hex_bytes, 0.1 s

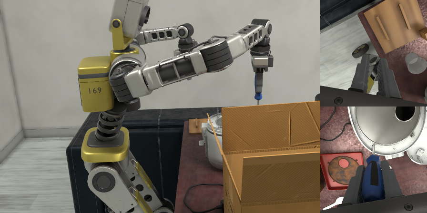R 312 497 1548, -2 100 2, 12 -1 99, 24. L 83 574 2013, -1 100 0, 72 0 -70, 15. Base. Camera 817, -2 33 94, 100 7 0

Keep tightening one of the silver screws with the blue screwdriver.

8057F98017FA7FB532FFF800800800800800800DE3800800800
